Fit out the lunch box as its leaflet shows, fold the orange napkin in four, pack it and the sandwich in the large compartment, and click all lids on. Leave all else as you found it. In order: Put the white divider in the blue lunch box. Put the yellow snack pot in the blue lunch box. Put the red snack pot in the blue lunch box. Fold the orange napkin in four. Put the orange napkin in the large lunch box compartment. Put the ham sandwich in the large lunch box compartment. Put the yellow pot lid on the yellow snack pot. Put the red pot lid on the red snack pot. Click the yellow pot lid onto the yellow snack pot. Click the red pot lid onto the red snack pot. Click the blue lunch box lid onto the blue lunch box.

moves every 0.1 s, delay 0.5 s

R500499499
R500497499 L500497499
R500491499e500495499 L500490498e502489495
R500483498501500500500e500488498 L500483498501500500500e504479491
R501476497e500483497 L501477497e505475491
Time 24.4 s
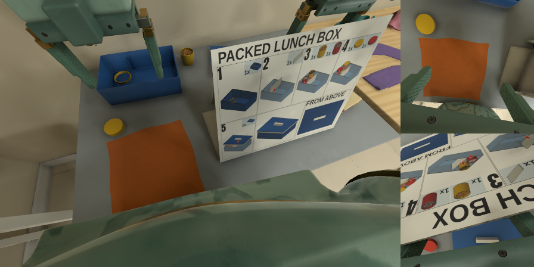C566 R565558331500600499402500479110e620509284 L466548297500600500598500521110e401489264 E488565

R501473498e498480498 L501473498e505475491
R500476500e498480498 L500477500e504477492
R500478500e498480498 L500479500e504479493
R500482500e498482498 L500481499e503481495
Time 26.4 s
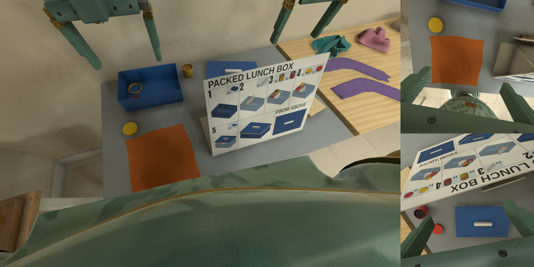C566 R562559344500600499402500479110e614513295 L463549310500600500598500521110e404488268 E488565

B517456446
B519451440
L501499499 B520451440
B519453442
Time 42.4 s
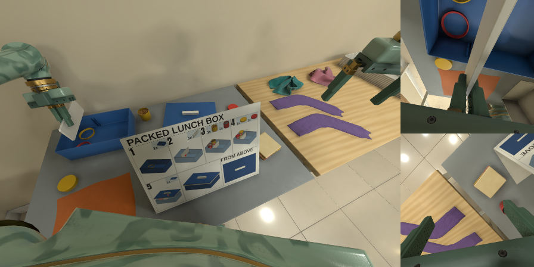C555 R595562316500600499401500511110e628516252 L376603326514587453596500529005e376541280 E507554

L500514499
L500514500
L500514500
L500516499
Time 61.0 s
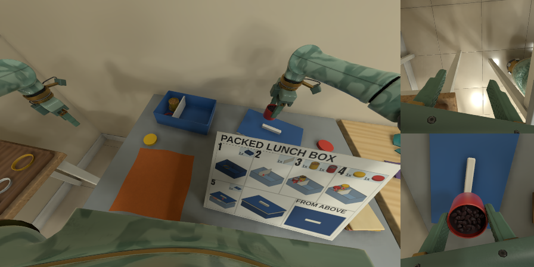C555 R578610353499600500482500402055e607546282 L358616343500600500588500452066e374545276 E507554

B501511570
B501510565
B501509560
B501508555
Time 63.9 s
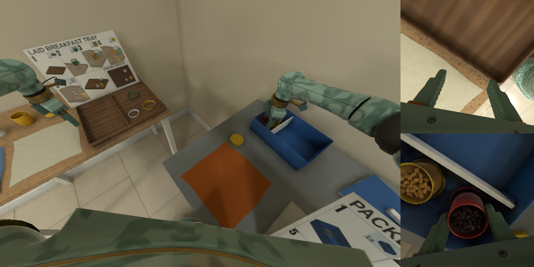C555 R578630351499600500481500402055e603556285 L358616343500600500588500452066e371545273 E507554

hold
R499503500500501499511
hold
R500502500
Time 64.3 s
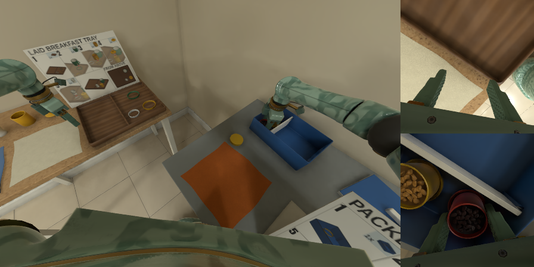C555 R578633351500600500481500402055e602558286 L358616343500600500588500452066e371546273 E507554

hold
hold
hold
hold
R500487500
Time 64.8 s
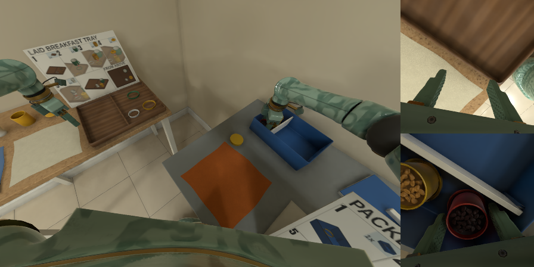C555 R577634351500600500480500402066e601559285 L358616343500600500588500452066e371545273 E507554

R500474499
R500467499
R500466499
R500471500e505482500
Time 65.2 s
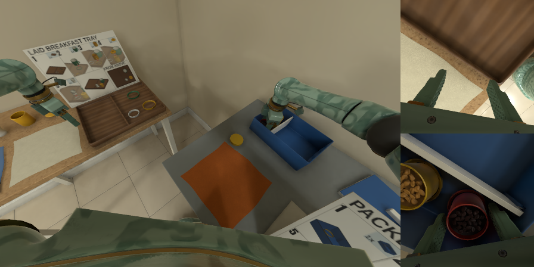C555 R577634351500600500480500402066e601559285 L358616343500600500588500452066e371545273 E507554

R500479500
R500488499
hold
hold
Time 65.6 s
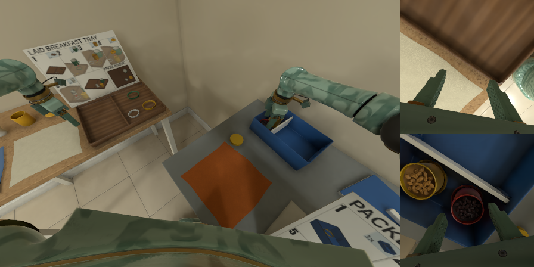C555 R577623351500600500480500402066e604554285 L358616343500600500588500452066e371545273 E507554

hold
hold
hold
Re499493501
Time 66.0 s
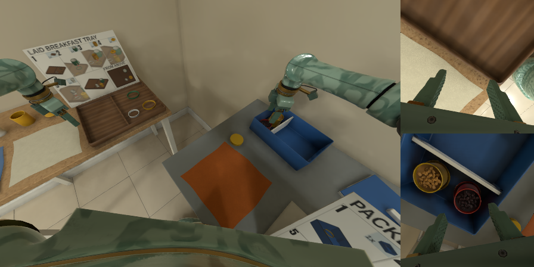C555 R577615351500600500480500402066e606548285 L358615343500600500588500452066e371545273 E507554

Re499485502
Re498482503
Re497483503
R500499500e496484503
Re498491501
hold
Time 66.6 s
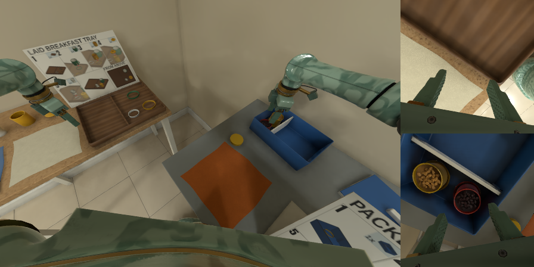C555 R577615351500600500480500402066e605547285 L358615343500600500588500452066e371545273 E507554

hold
hold
hold
B496499499
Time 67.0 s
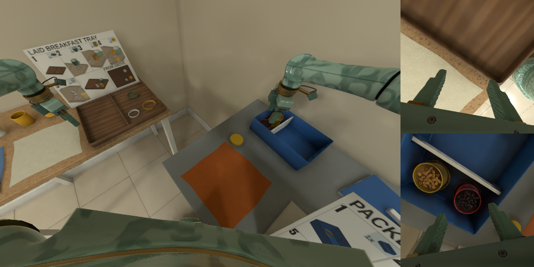C555 R577615351501600500480500402066e604540286 L358616343500600500588500452066e371545273 E507554

B483498497
B469496494
B462495493
B466496494
B479498496
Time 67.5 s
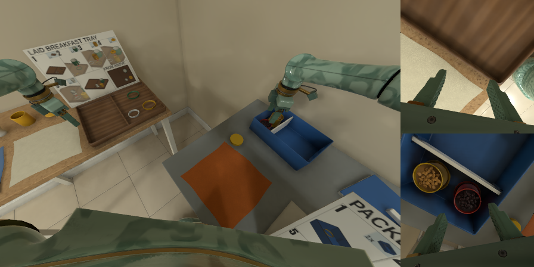C555 R577615351500600500480500402066e604539286 L358616343500600500588500452066e372545272 E507554

hold
hold
hold
hold
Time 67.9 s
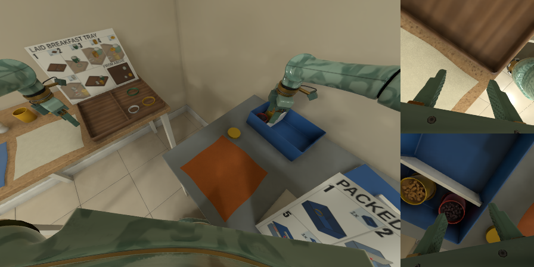C555 R577615351500600500480500402066e604539287 L358615343500600500588500452066e371545273 E507554

hold
hold
hold
R497500494500495500494 L520500496500501500494
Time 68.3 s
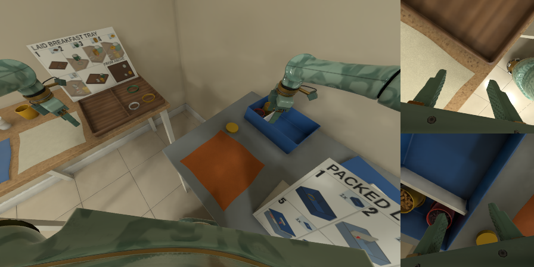C555 R577616351500600500480500402066e604539286 L358616342500600500588500452066e371545272 E507554

R492501488500490500488 L539500490500503500488
R486501485500486500500 L547499485500503500500
R480501483500483500494 L550499482500503500494
R477500483500483500500 L551500480500504499500
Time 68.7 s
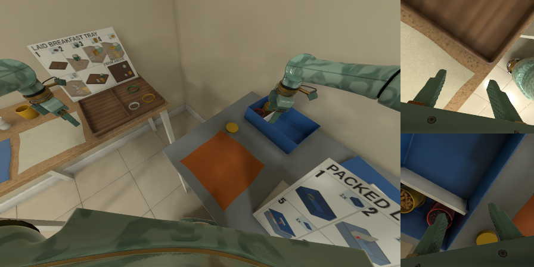C555 R577615351500600500480500402066e604539287 L358616343500600500588500452066e371545273 E507554

R477500483500483500493 L551500479500504499493
R478501483500483500500 L551500479499503499500
R478502483499483500500 L551500480499503499500
R477503483499482500500 L552500480500504500500
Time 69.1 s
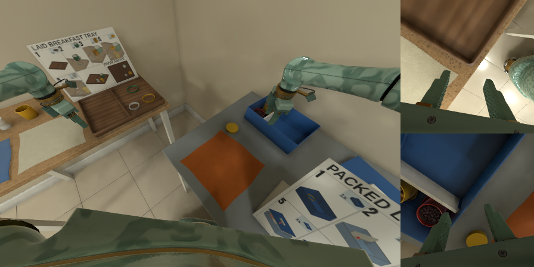C555 R574616347500600500493500400054e606539285 L371616339500600500586500450054e369545269 E507554

R477504483500482500500 L552500479500504500500
R478506483500483500500 L550500479499503499500e508500516
R479507484499484500500 L550500480499503499500
R480510485499484500500 L550499481500503499500
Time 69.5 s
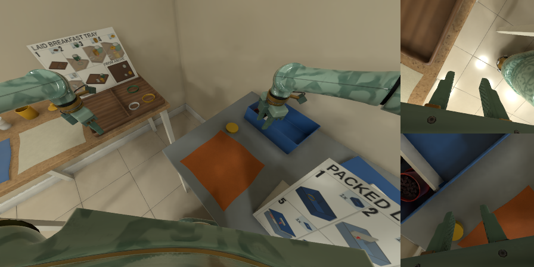C555 R564616340501600501520501402041e607539285 L394616331500600500584500445041e368544265 E507554

R482513486500484500500e494506504 L551500480500504499500
R487515490500488501500 L551500480500504500500
R492515495500493501500 L551499480499503500500
R497509498500497500500 L550499481499503499500
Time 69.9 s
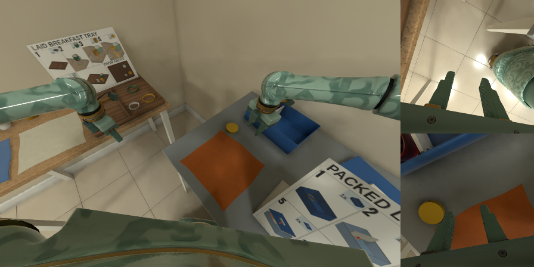C555 R553619331501600500549500413041e605541286 L419616321500600500580500440041e371545272 E507554

L549500480500504499500
L550500480500504500500
L551500480500503500500
L549500481500503499500
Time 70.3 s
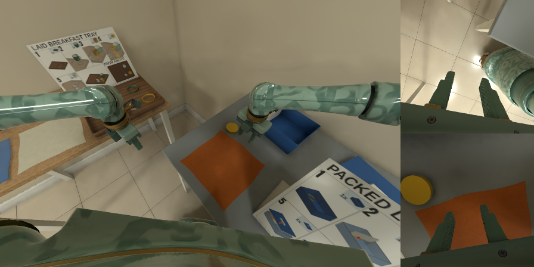C555 R546624326500600500565500424041e603543287 L439616314499600501577501436041e377547281 E507554

L549500481499503499500
L549501481499503499500
L549504481500504499500
L548509482500504500500
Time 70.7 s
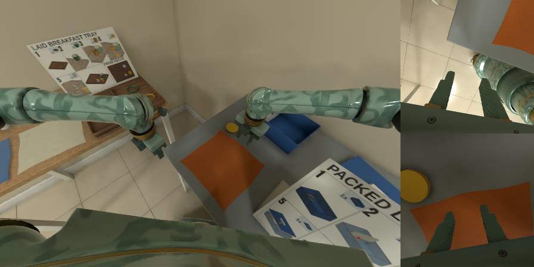C555 R545626326500600500567500426041e602545288 L465616305499600500573501432041e397549300 E507554

L544513483500503500500
L532517488500502499500
L519520493
L508514497500501499500
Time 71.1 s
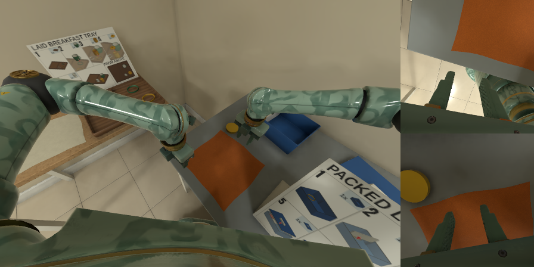C555 R545626326500600500567500425041e602545288 L487617296500600500570500429041e420551310 E507554

hold
hold
hold
hold
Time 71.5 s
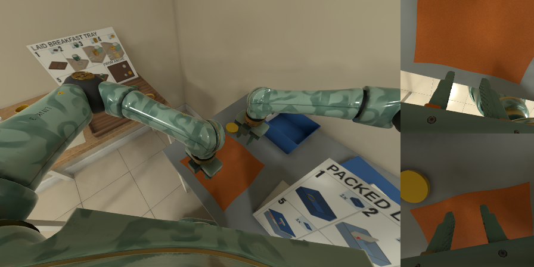C555 R545626326500600500567500425041e602545288 L503622290499600500567501426041e435555312 E507554

hold
L499500500
hold
hold
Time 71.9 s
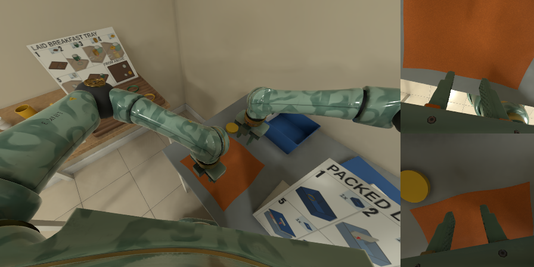C555 R545626326500600500567500425041e602545288 L505626290500600500566500425041e437558312 E507554

hold
R498511498 L498510499
R497521497 L497520499
R497524497 L497522500
R498522498 L498521500
R499519499 L499517500
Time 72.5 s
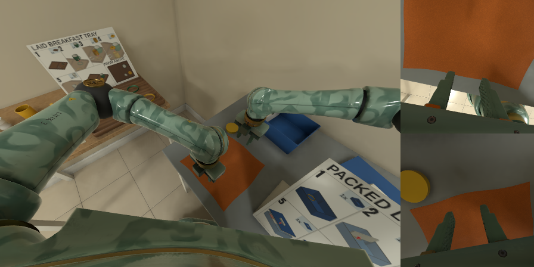C555 R545626326500600500567500425041e602545288 L505626290500600500566500425041e437558312 E507554

R500515499 L500513499
R500512499 L500511499
R500509499 L500508500
R500504500 L500505499e498507497
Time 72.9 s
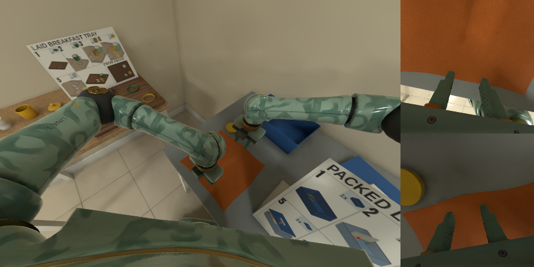C555 R544633325500600500567500425041e600550288 L504633290500600500566500425041e436563310 E507554

hold
hold
R500503500500500500490 L500501500499499500490
R500503500500500500490 L500501500499499500490
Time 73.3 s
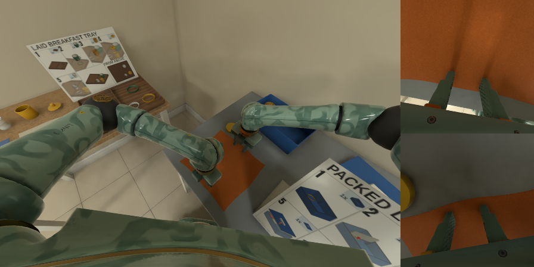C555 R544641324500600500567500425041e599554288 L504640290500600500566500425041e436567309 E507554

R500503500500500500490 L500501500500500500490
R501503499500500500490 L500501500500500500490
R501503499500499500490 L500501500500499499490
R501503499500499500490 L499501500500499499490
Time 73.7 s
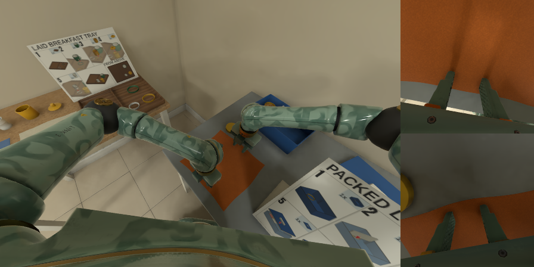C555 R544641325500600500567500425041e599555288 L504641290500600500566500425041e436569308 E507554

R500503500500500500494 L500501500500500500490
R500503500500500500494 L500501500500500500494
L500501500500500500495
hold
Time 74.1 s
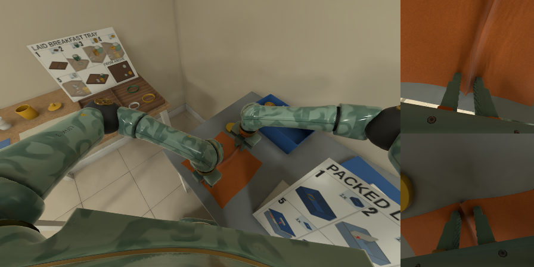C555 R544641325500600500567500426021e599555288 L504641290500600500567500426021e436569308 E507554

R501501499 L500499500
R502489498 L500487499
R503474497500500500495 L502473498
R503463496 L503463495
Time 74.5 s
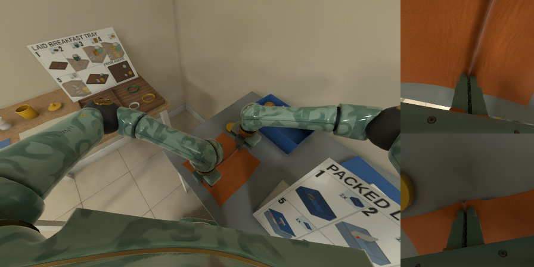C555 R544641325500600500567500426003e599555288 L504641290500600500567500426002e436569308 E507554

R504459494 L504459493
R506459491 L507460491
R509460488e516471490 L510461489
R512462486e516472488 L509470489
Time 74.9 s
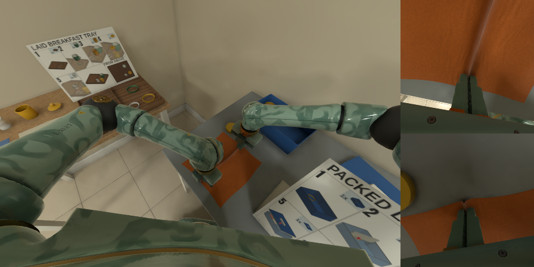C555 R544638324500600500567500426002e600554287 L504637289500600500567500426002e436567308 E507554

R512465485 L505485493
R507479490
R502493497
R500499500
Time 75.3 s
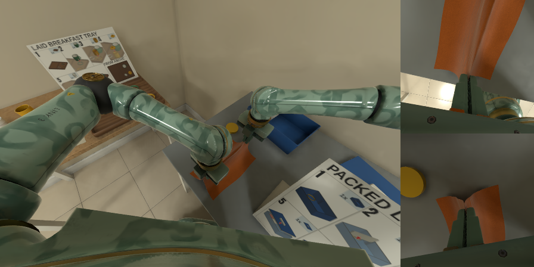C555 R547620321500600500567500426002e605543285 L507619286501600500567500426002e439554312 E507554

hold
hold
hold
hold
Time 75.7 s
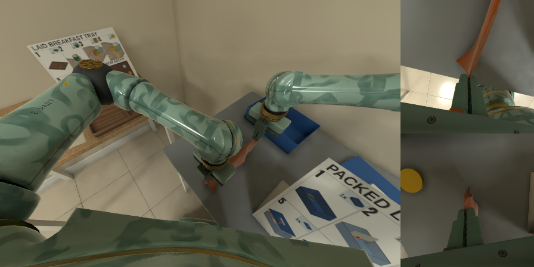C555 R551608317500600500567500426002e611534281 L509613284500600500567500426002e443548313 E507554

hold
hold
hold
hold
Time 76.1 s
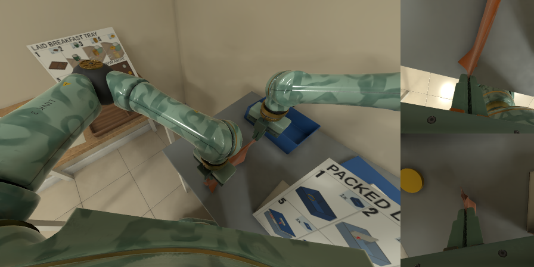C555 R551608317500600500567500426002e611533281 L509613284500600500567500426002e443548313 E507554

hold
hold
hold
hold
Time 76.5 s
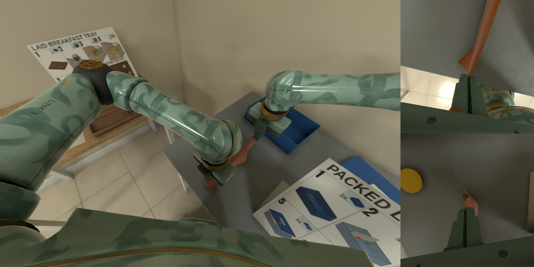C555 R551608317500600500568500426002e611533281 L509613284500600500567500426002e443548313 E507554

hold
hold
hold
hold
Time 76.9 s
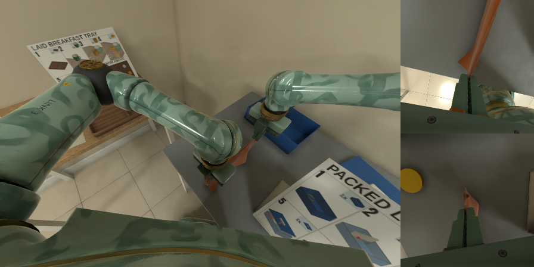C555 R551608317500600500568500426002e611533281 L509613284500600500567500426002e443548313 E507554

R497497504 L498492501
R493495508 L497484502
R493495508 L497483503
R494497506 L497487502e497493500
R497498503 L498493501
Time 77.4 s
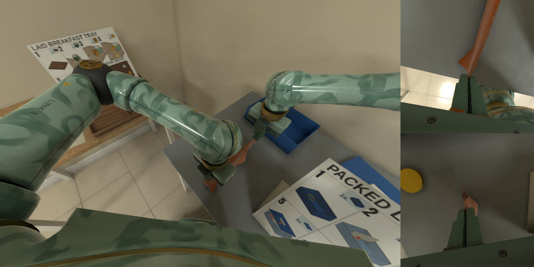C555 R551608317500600500568500426002e611533281 L509613284500600500567500426002e443548313 E507554

L500498500
hold
hold
hold
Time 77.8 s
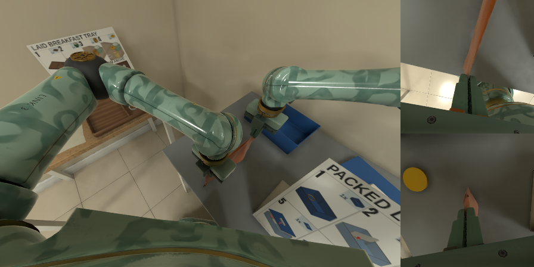C555 R548607320500600500568500426002e608533283 L508607285501600500567500426002e441543314 E507554

hold
hold
hold
hold
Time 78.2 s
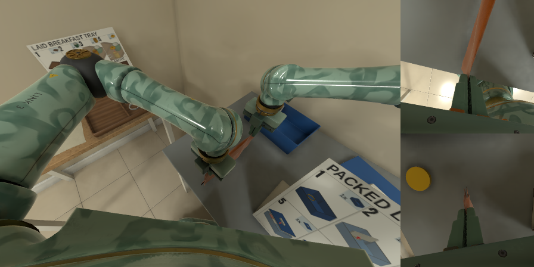C555 R548607320500600500568500426002e608533283 L507606285500600500567500426002e441543314 E507554

hold
hold
hold
hold
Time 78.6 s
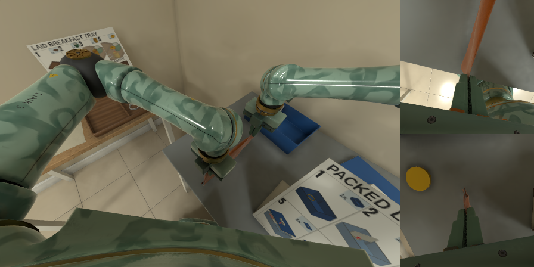C555 R548607320500600500568500426002e608533283 L507606285500600500567500426002e441543314 E507554

hold
hold
hold
hold
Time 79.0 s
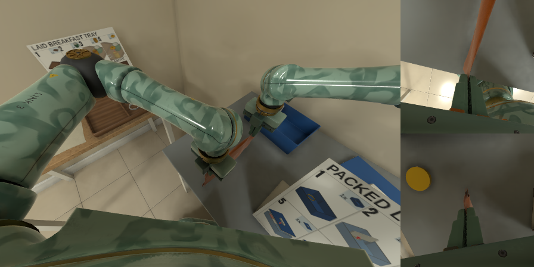C555 R548607320500600500568500426002e608533283 L507606285500600500567500426002e441543314 E507554

hold
hold
R493507508 L492506508
R485514517 L485514516
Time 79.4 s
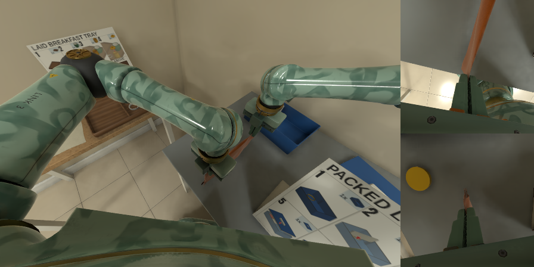C555 R548607320500600500568500426002e608533283 L507606285500600500567500426002e441543314 E507554

R481517522 L481518521
R481517522 L481518522
R481519521 L481519521
R481520521 L481520521
